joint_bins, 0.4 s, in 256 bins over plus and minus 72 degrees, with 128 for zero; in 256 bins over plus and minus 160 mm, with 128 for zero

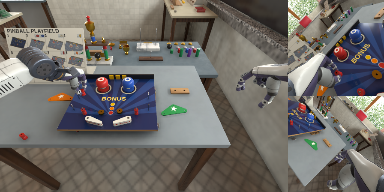R joints 55 116 -48 128 99 -52 14, 382 -436 1007, 0 0 -100, 99 10 0, 67, tips 15 5 125, 24 88 126, 6 88 125, -10 40 66, -21 39 60. L joints 84 42 -82 93 70 -60 26, 640 145 917, 1 1 -100, -89 46 0, 3, tips 15 -34 124, 16 -59 125, 7 -45 63, -10 -42 56, -22 -42 51. Torso joints 614. Base. Head -13 44. Camera 130 -18 1329, 70 -16 -70, -22 -98 0

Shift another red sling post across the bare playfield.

128 128 128 128 128 128 128 180 128 128 128 128 128 128 128 128 128 128 128 128 128 128 128 125 129 130 117 133 132 115 0 128 128 128 128 128 128 128 128 128 128 128 128 128 128 128 128 128 128 128 128 128
